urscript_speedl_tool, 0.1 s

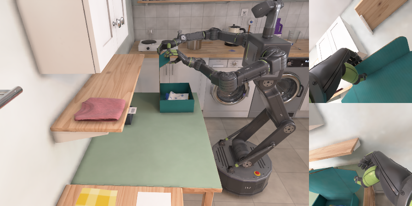R 50 491 1601, -33 54 -77, -94 -18 28, 32, tips 15 23 124, 21 70 125, 4 70 125, -12 70 121, -28 72 109. L 70 446 1323, -96 29 1, 29 96 -1, 32, tips 15 -23 124, 21 -70 125, 4 -70 125, -12 -71 122, -28 -72 109. Base. Camera 1625, -1 51 86, 100 3 0

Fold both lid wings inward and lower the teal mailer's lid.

speedl(in_tool([0.000, 0.000, 0.000, 0.00, 0.00, 0.00]), a=5) # right
rq_move(170) # right
set_thumb([0.000, 0.000, 0.000]) # right
set_index([0.000, 0.000, 0.000]) # right
set_middle([0.000, 0.000, 0.000]) # right
set_ring([0.000, 0.000, 0.000]) # right
set_little([0.000, 0.000, 0.000]) # right
speedl(in_tool([-0.001, -0.007, -0.061, -0.08, 0.03, 0.03]), a=5) # left
rq_move(172) # left
set_thumb([0.000, 0.000, 0.000]) # left
set_index([0.000, 0.000, 0.000]) # left
set_middle([0.000, 0.000, 0.000]) # left
set_ring([0.000, 0.000, 0.000]) # left
set_little([0.000, 0.000, 0.000]) # left
set_base([0.000, 0.000, 0.00])
